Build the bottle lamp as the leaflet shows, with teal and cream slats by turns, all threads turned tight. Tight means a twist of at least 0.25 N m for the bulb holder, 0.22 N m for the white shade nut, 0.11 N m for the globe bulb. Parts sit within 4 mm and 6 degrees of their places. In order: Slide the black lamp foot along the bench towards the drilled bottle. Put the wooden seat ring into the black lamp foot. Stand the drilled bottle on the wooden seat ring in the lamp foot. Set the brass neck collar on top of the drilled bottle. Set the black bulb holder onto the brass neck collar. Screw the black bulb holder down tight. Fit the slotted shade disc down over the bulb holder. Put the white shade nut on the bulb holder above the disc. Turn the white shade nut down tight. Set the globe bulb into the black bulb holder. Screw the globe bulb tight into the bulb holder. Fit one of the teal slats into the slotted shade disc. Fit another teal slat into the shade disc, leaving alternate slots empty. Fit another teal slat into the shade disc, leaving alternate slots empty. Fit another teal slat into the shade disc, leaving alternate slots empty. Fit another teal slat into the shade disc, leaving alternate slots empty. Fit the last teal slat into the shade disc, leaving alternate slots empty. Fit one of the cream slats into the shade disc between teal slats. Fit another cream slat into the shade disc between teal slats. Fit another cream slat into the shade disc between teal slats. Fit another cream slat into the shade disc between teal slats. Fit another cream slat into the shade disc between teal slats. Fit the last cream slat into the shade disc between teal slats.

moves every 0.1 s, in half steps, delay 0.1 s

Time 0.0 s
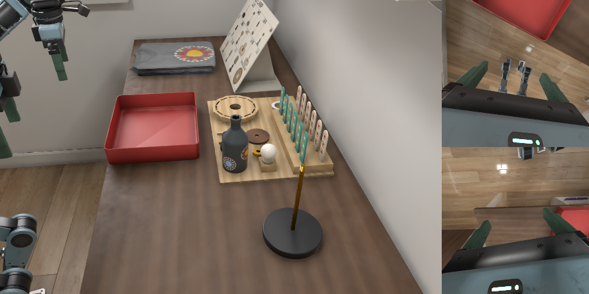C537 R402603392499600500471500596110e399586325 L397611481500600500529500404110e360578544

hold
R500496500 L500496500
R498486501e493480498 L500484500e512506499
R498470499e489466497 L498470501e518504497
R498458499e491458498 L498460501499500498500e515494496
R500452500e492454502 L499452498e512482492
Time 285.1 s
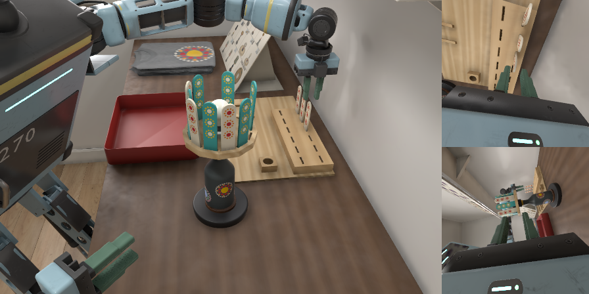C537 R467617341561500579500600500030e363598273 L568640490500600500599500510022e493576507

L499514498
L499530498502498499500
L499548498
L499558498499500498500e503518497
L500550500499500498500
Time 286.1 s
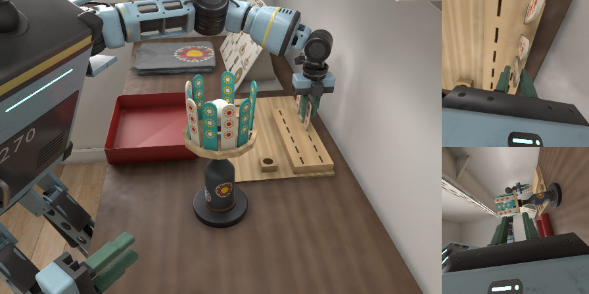C537 R467617341561500579500600500030e363598273 L568654490501600500599499511022e494582506

hold
hold
hold
hold
hold
L500482500
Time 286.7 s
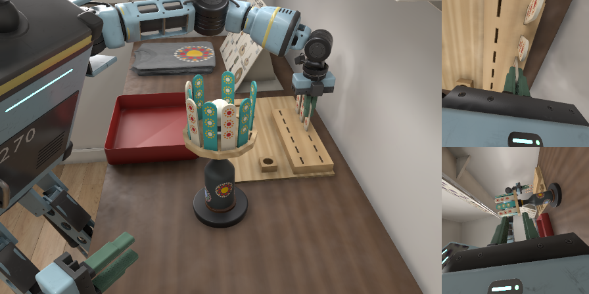C537 R467618341561500579500600500030e363598273 L568654490501600500599499511003e494582506

L500462500
L500440500
L498428494
L490432480500502500500
L479446462500504500500
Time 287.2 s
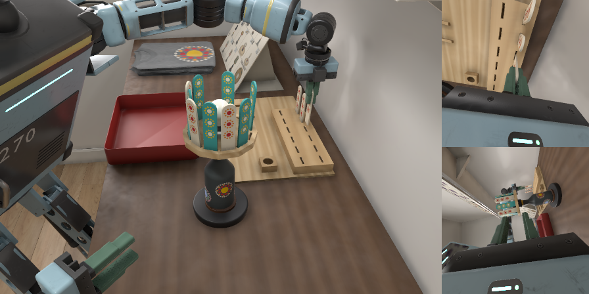C537 R467617341561500579500600500030e363598273 L567639488501600500599499511003e493576508

L469456438501508502500e495468503
L460460420501510502500e496470501
L456460413500510500500e498470494
L454460413500510500500
L455458411501510502500
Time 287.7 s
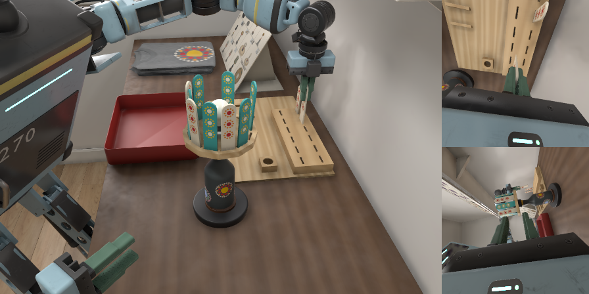C537 R467617341561500579500600500030e363598273 L557628467501600501600499502003e492568509

L455460411501510502500
L455460409498510501500
L455460411498510501500e508474467
L455460411501510502500e507470459
L455460411501510502500e508474454
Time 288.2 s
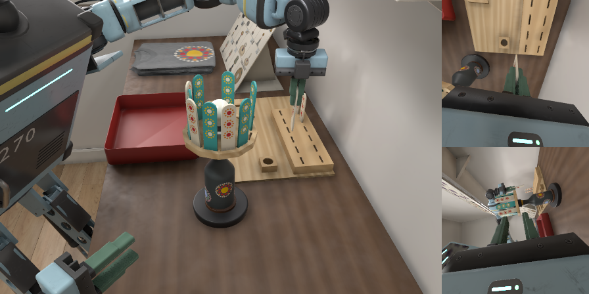C537 R467618341561500579500600500030e363598273 L545617443501600501600500493003e494561500

L455458411500510500500e507470450
L456460413500510500500
L455458411500510500500
L455462411499510502500
L457460410498510501500
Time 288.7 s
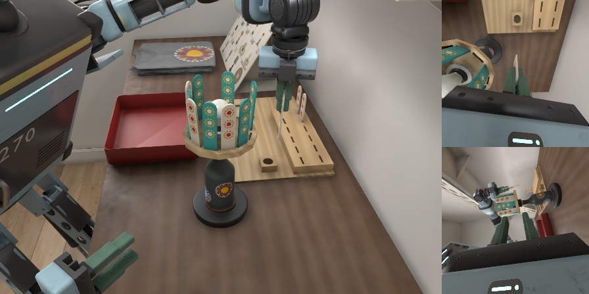C537 R467618341561500579500600500030e363598273 L534607421500600501599500485003e495556489

L458460412500510500500e496472433
L456460413500510500500e493470427
L459462416500510500500e491476428
L468470434500508500500
L478474456498506501500
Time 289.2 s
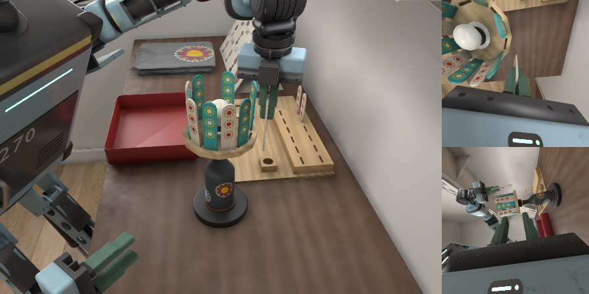C537 R467618341561500579500600500030e363598273 L523596396500600501597500475003e494548467

L495482489498504501500
L509490518500504500500
L521498546
L522504560
L504510559
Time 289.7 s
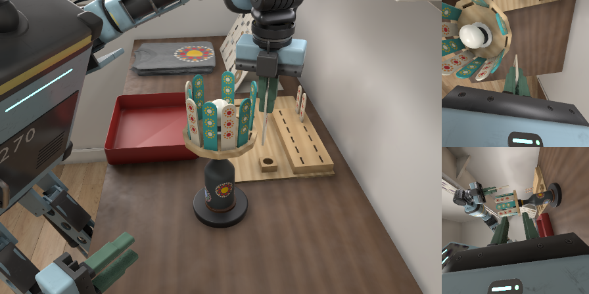C537 R467618341561500579500600500030e363598273 L524593400500600500596500473003e494548469

L478512547e496496555
L467510530
L469508517
L481506505
hold
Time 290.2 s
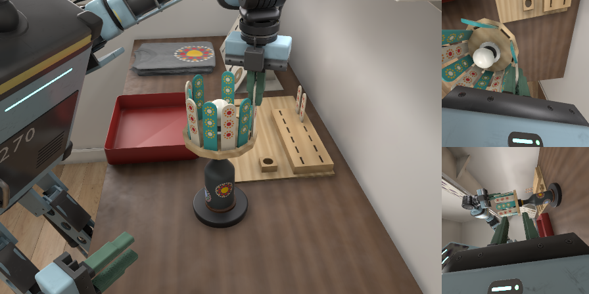C537 R467618341561500579500600500030e363598273 L518596409500600500596500472003e493548482

L500500500
hold
hold
L498504501
L495506503
L497508503
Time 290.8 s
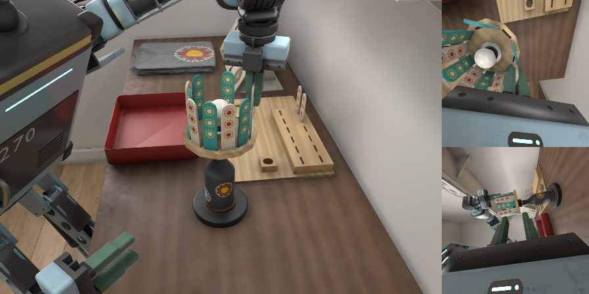C537 R467618341561500579500600500030e363598273 L518597410500600500596500472003e493548482

L499508502
L500508500498500501500
L500508500
L500512500
L500518500
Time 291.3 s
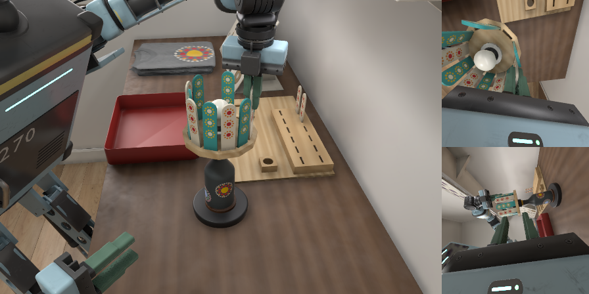C537 R467618341561500579500600500030e363598273 L518598410500600499596500472003e494549483

L500514500
hold
hold
L500500500
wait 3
L500500500500500500510
L500500500500500500505
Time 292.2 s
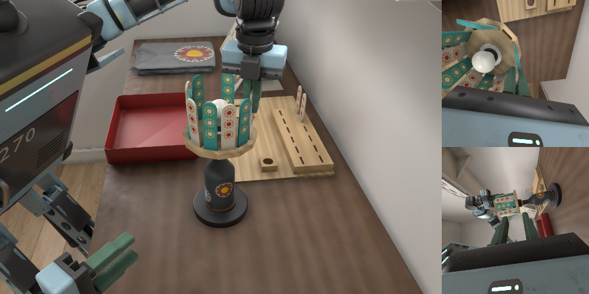C537 R467618341561500579500600500030e363598273 L518600410500600499596500472003e494550484

hold
hold
hold
hold
L500494500500500500512
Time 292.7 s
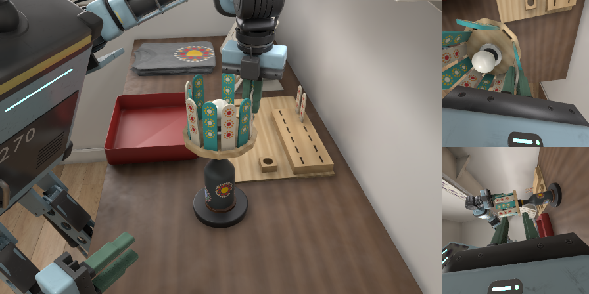C537 R467617341561500579500600500030e363598273 L518600410500600499596500472006e494550484

L500480500
L500456500
L500428500
L501414502
L499424511
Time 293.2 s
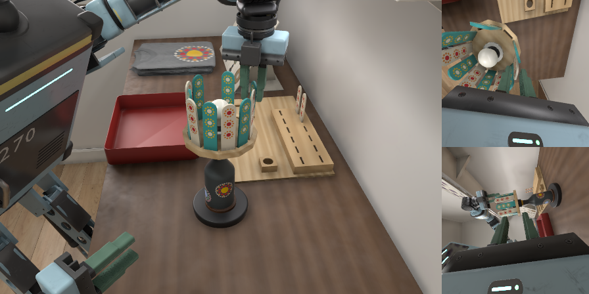C537 R467618341561500579500600500030e363598273 L518591410500600499596500472018e493547483

L499448525502498499500e485474512
L498480546502496499500
L495510566500494500500
L496532584500492500500
L497544596500490500504
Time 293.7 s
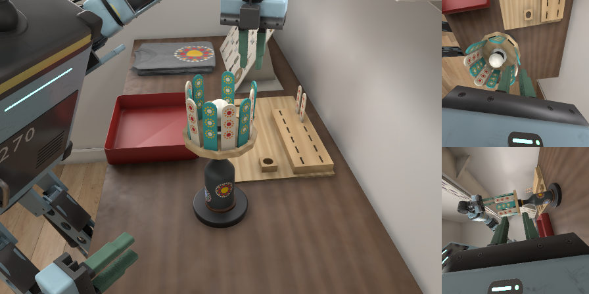C537 R467618341561500579500600500030e363598273 L517581419500600500597500475018e490543490

L504550598500490500500
L511552596501490502500e477538585
L521554594501490502500e475536575
L527554592500490500500
L533554591502490499500
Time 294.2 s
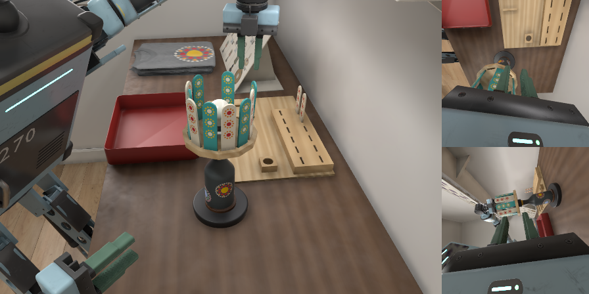C537 R467618341561500579500600500030e363598273 L519594445500600499599500484022e485553513

L539556589502490499500
L544556586500490500500
L547556583500490500500
L551556582500490500500e484528527
L555554580500490500500e490520517
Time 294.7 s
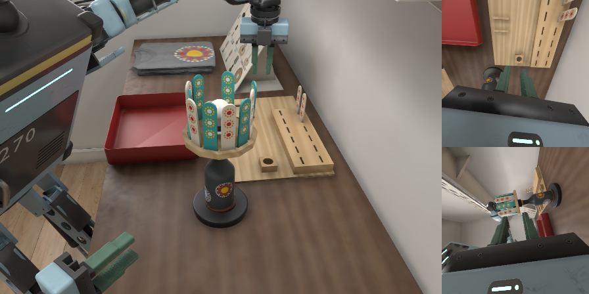C537 R467617341561500579500600500030e363598273 L530611471500600500600500494022e478566528

L560552575502490499500e494516510
L564554570502490499500
L571554564499490498500
L578552558499490498500
L582550552500490500500
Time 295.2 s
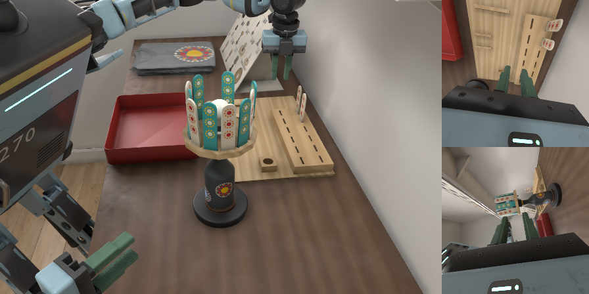C537 R467618341561500579500600500030e363598273 L547625491500600500600500504022e480571526

L582548544502492499500
L574544538501492498500
L559538528499494498500
L535534515
L516528504
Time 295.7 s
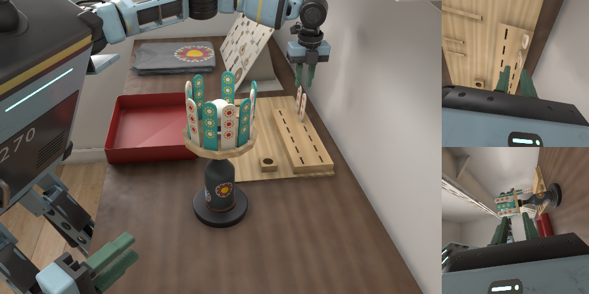C537 R467618341561500579500600500030e363598273 L565636502499600500599501510022e489575515

hold
hold
hold
hold
L502516499500498500500e501498496
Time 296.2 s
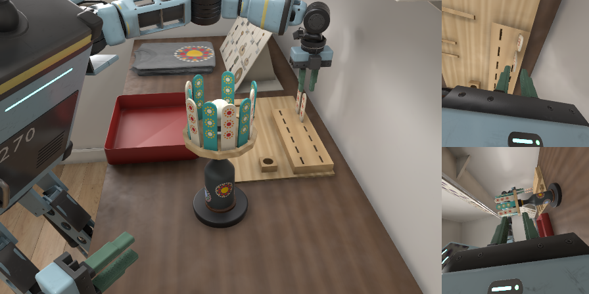C537 R467617341561500579500600500030e363598273 L567640502500600500599500510022e491577513

L500532500
L500548500
L500558500
L500550500501500498500
L500534500
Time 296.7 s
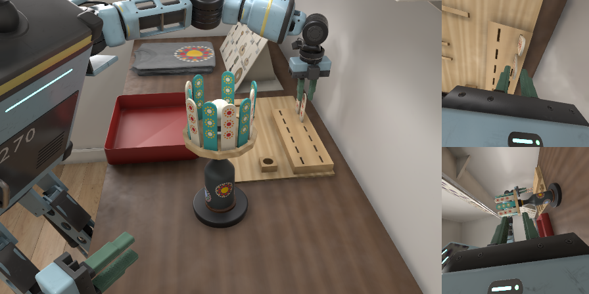C537 R467617341561500579500600500030e363598273 L567649502500600500599500511022e492581512

L500516500
hold
L499500498
L500500500500500500478
L500500500
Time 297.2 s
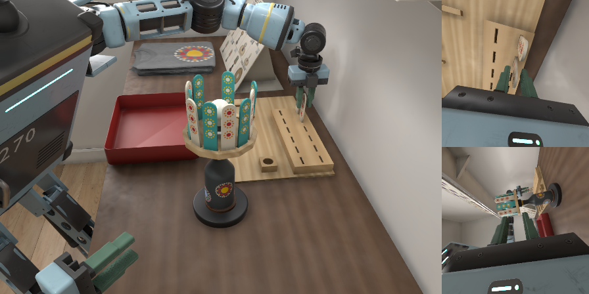C537 R467617341561500579500600500030e363598273 L567654502501600501599499511022e492582512

hold
hold
hold
hold
L500484500
L500464500
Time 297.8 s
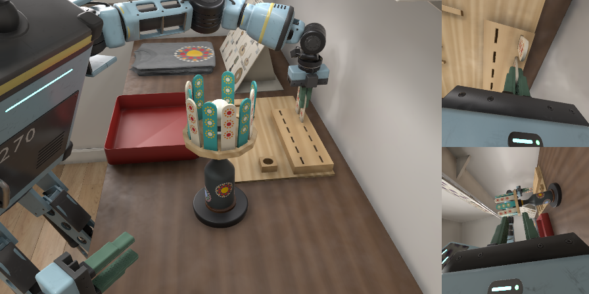C537 R467618341561500579500600500030e363598273 L566654502501600501599499511003e491582512

L500440500
L497426497500502500500
L484430486500510500500e488460518
L468442473501518502500e480462526
L452448459501526502500e473474536
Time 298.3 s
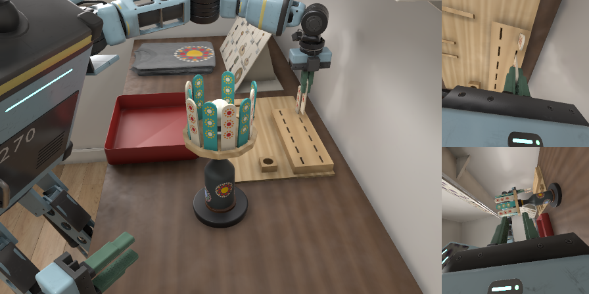C537 R467617341561500579500600500030e363598273 L565639501501600501600499508003e489575515

L441454450501532502500e471482537
L437452444500536500500
L437452442500538500500
L437452442499538502500
L437454444499536502500
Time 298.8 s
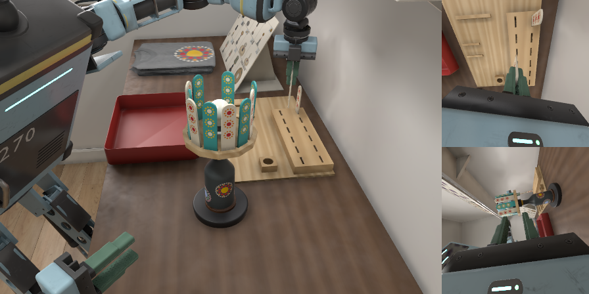C537 R467618341561500579500600500030e363598273 L550626487502600501598499478003e482570524

L437454444501536502500
L437454442501536502500e491480505
L437454442501536502500e496480499
L437454442501538502500e497480497
L437454442501538502500e502480491
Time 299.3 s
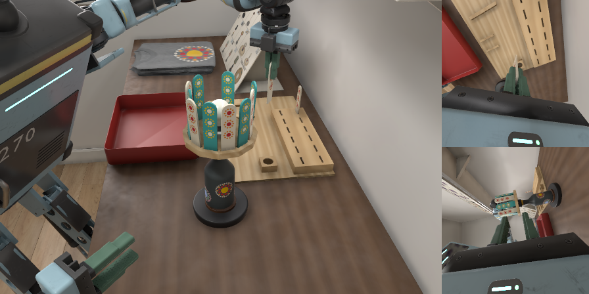C537 R467618341561500579500600500030e363598273 L532612470501600501583500444003e479565526

L439454444498536501500e501474489
L437454442499536502500e504472484
L437454442501536502500
L437454442500536500500
L437454444500536500500
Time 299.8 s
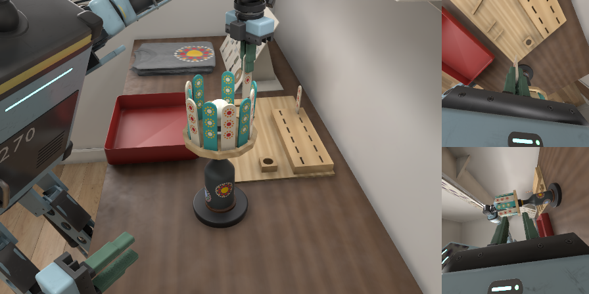C537 R467618341561500579500600500030e363598273 L515599455501600501559500420003e481558521

L437454444501536502500
L440456446501536502500
L449468448501532502500
L457482449501526502500e509472464
L473510453498518501500
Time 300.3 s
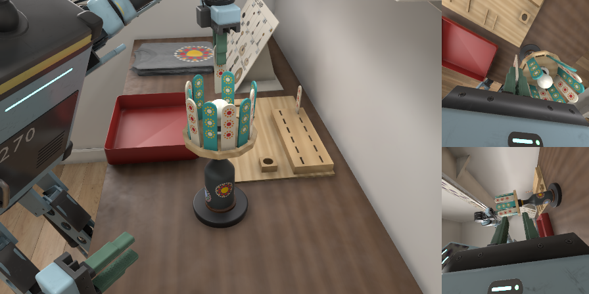C537 R467618341561500579500600500030e363598273 L500589440501600501531501405003e484550512

L489532459498510501500
L500540469
L503534481500502500500
L502520491
hold
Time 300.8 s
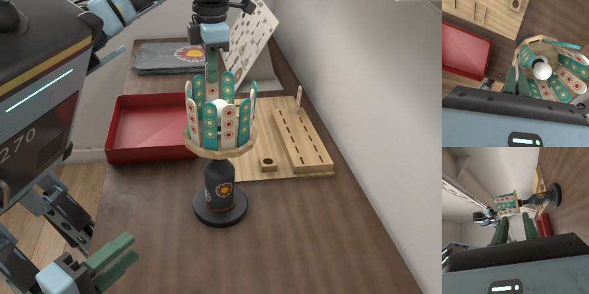C537 R467618341561500579500600500030e363598273 L498595432500600500524500403003e487551507

hold
hold
hold
L501500496
L500502494
L500506494
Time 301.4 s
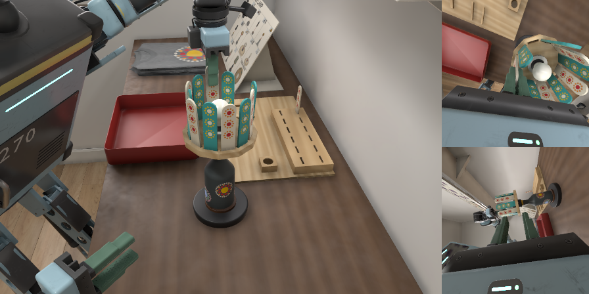C537 R467617341561500579500600500030e363598273 L498596431501600500524500403003e487551507

L499508498
L500508500
L500508500
L500514500
L500518500
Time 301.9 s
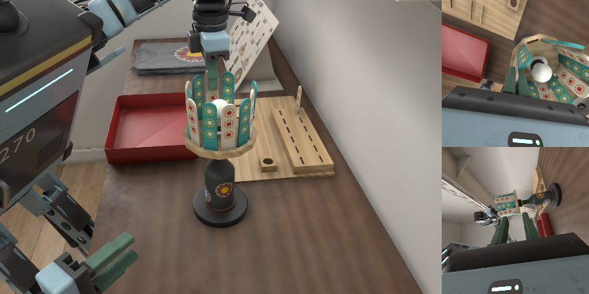C537 R467617341561500579500600500030e363598273 L498599430501600500524500403003e488552506

L500512500
L500504500
hold
hold
L500500500
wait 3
L500500500500500500510
L500500500500500500505
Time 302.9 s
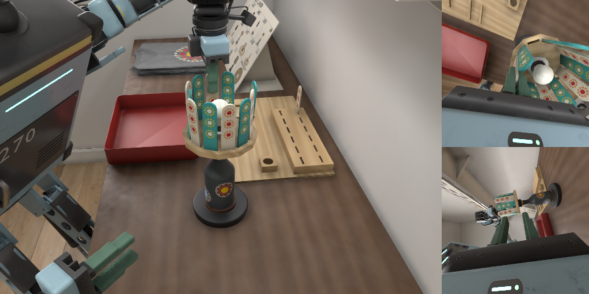C537 R467618341561500579500600500030e363598273 L498600430501600500524500403005e488553506

hold
hold
hold
hold
L500494500500500500512
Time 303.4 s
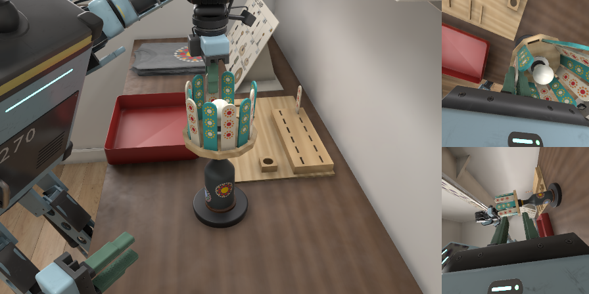C537 R467617341561500579500600500030e363598273 L498600430501600500524500403006e488553506

L500480500
L500460500
L500438500
L502432506500502500500
L503452518500506500500
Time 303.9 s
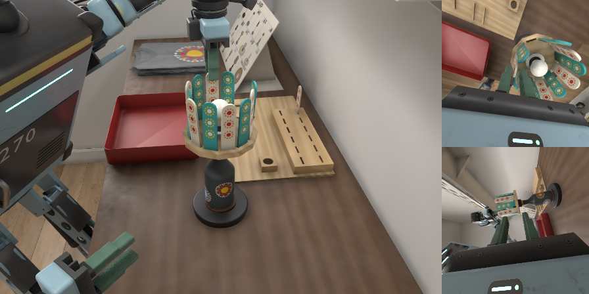C537 R467617341561500579500600500030e363598273 L498588431501600500524500403018e487549505

L506480536500514500500
L508510560500522500500e482522550
L511528578500530500500e475536569
L512538590500536500500e471550576
L516540591500538500504e467552571
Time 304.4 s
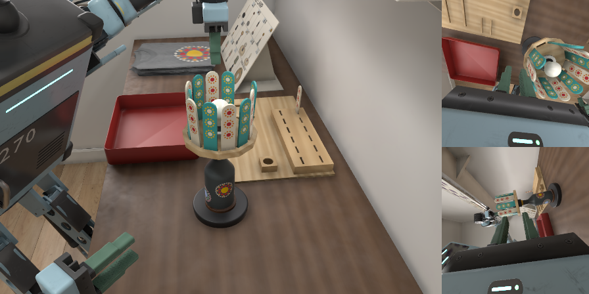C537 R467618341561500579500600500030e363598273 L500590445501600500505500400018e483553515

L523540587500536500500e464550566
L531542583502538501500e466548557
L536540579502538499500e467542546
L541540574500538500500
L544540571500538500500
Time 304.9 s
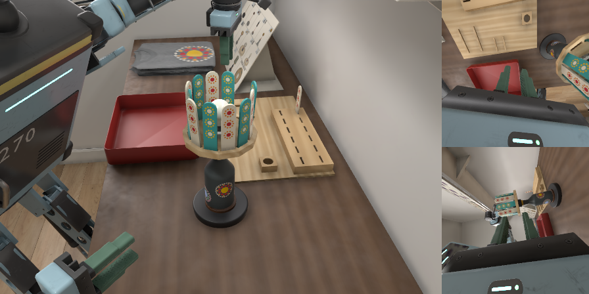C537 R467618341561500579500600500030e363598273 L507601468501600500470500405022e473566532

L545540569500538500500
L549540566502538499500
L553542566502538499500
L555540564500538500500
L556540562499538498500
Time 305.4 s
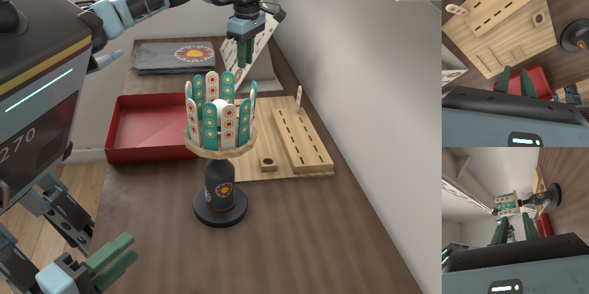C537 R467618341561500579500600500030e363598273 L521613488499600500436499423022e467575540

L559540559499538498500
L561540556500538500500
L566540553501538498500e515500486
L571540549501538498500e521494480
L578540543499540498500
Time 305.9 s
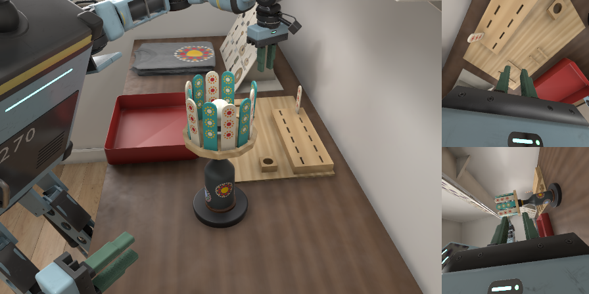C537 R467617341561500579500600500030e363598273 L538624504500600500413500450022e470576538

L583540538499538498500
L590540534499538498500
L591540529499538498500
L581536524501532498500
L562534516501524498500
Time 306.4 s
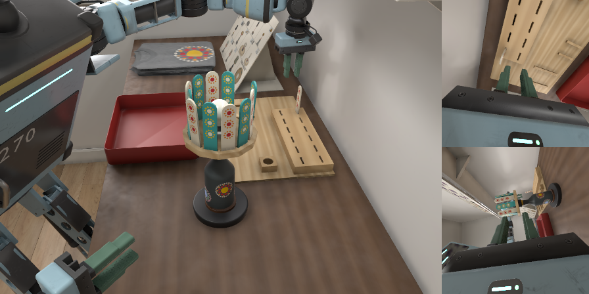C537 R467618341561500579500600500030e363598273 L560635514499600500402499482022e484578523

L537530507499514498500
L517526502499506498500
hold
hold
L501498498
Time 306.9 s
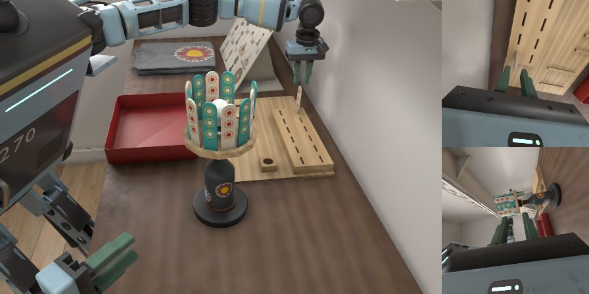C537 R467617341561500579500600500030e363598273 L565640515500600500401500489022e488580517

hold
hold
hold
L500514500
L500532500
L499550498502500499500
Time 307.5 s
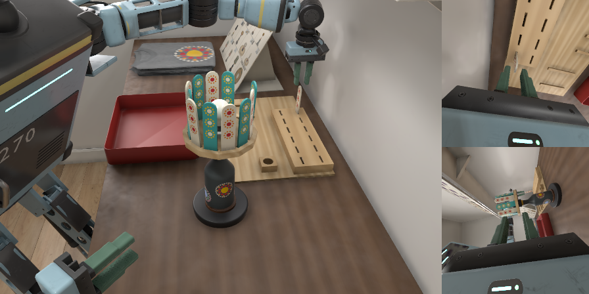C537 R467617341561500579500600500030e363598273 L565642515500600500401500489022e488580517

L499558498e501518498
L498550501e505510495
L500532500e503510495
L500516500
hold
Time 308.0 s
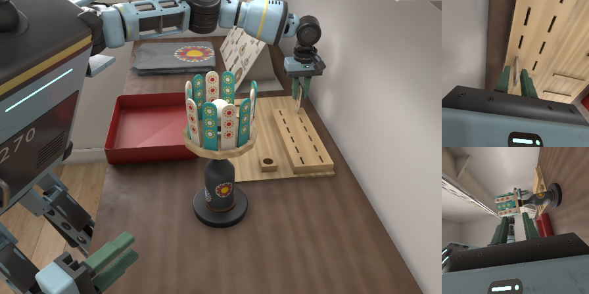C537 R467617341561500579500600500030e363598273 L565654515500600501401501489022e489584516

L500500500
L499500498500500500478
hold
L500500500
hold
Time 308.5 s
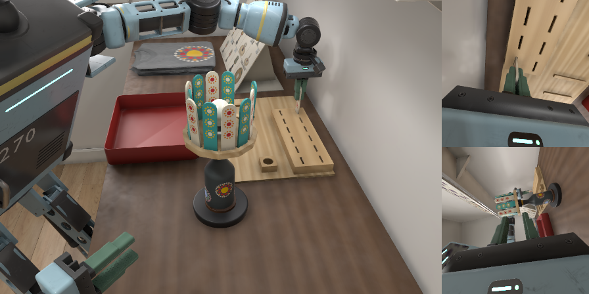C537 R467618341561500579500600500030e363598273 L565654515500600501401501489004e489585516

hold
hold
L500482500
L500462500
L500440500
L497426497
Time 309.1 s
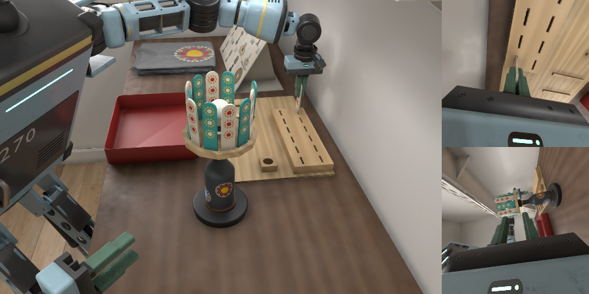C537 R467617341561500579500600500030e363598273 L565649515500600501401500489003e488582517

L483430484502496499500
L470442465502492499500
L453450448500486500500
L441452435499482502500e469478537
L435452428499480502500e473480530
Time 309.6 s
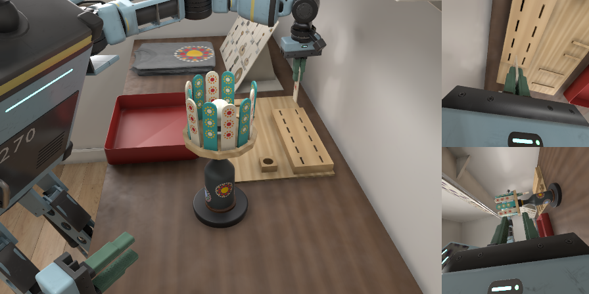C537 R467618341561500579500600500030e363598273 L557632506501600502402502481003e481576526

L434452425499480502500e477484521
L435454426499480502500e483486515
L435454426499480502500e490488509
L435452426499480502500e493484504
L437452426500480500500
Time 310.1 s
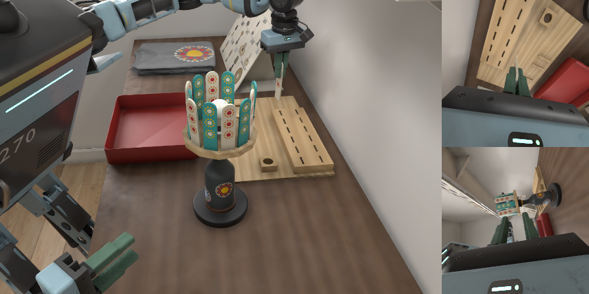C537 R467617341561500579500600500030e363598273 L540619486501600501407501463003e477571530

L437454426501480502500
L434454425499480502500
L435452426499480502500
L434452425498480501500
L436452424499480502500e515464471
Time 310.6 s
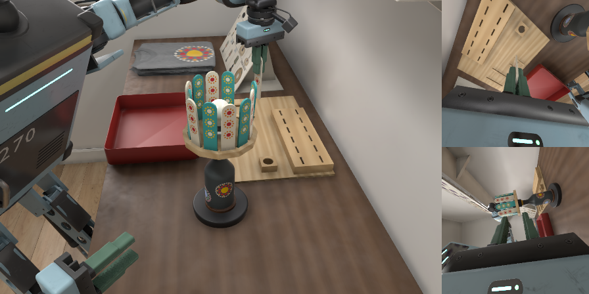C537 R467618341561500579500600500030e363598273 L523606466501600501416501446003e479566527

L438454425501480502500
L446456430501482502500
L457462433498484501500
L485472436498488501500
L514484438500492500500
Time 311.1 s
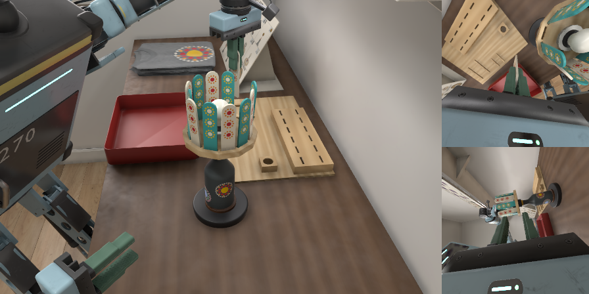C537 R467618341561500579500600500030e363598273 L510595448501600501425501434003e483559518

L540494440e526478441
L549504443498498501500
L531510446
L505514451
L485510460
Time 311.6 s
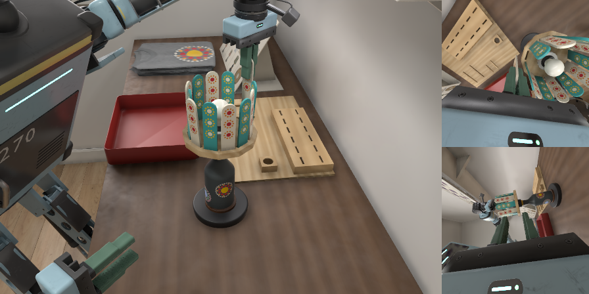C537 R467618341561500579500600500030e363598273 L517594433500600500428500431003e490554503

L478508473
L486506485500500500500
hold
L500500500
hold
